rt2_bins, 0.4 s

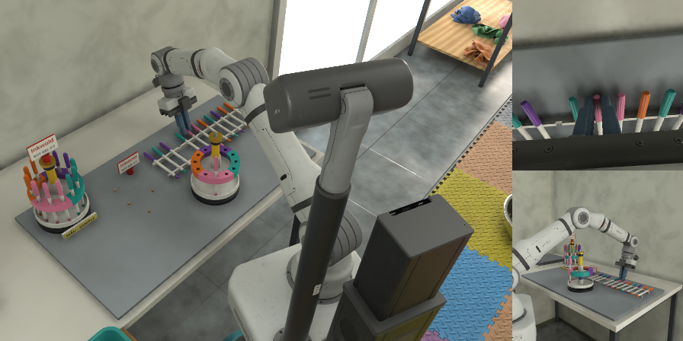R 661 134 32, -28 -13 -95, 40 -91 0, 9. Base. Camera -465 499 1033, 62 -35 -70, -43 -90 6

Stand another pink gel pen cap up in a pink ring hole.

0 127 126 140 135 124 133 240 128 128 128
